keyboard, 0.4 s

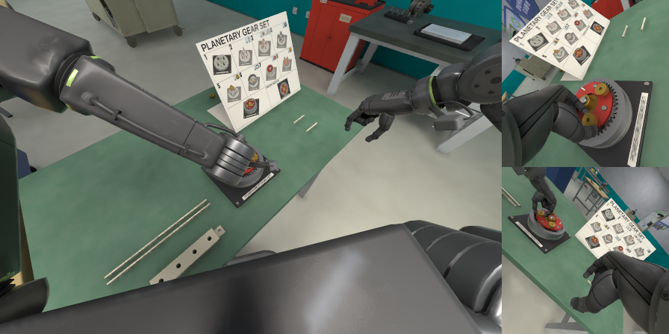R 266 299 296, 0 100 1, -74 -1 67, 25, tips 12 13 105, 12 66 106, 5 36 62, -9 33 55, -18 33 50. L -37 400 258, 0 100 0, 13 0 -99, 12, tips 13 -21 105, 13 -54 105, 6 -37 58, -8 -34 51, -17 -33 47. Base. Head -13 57. Camera 481, 0 84 54, 100 0 0

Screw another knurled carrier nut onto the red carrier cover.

L> d1 e6 x12 middle 0 0 -1 ring 0 0 -2 little 0 0 -3
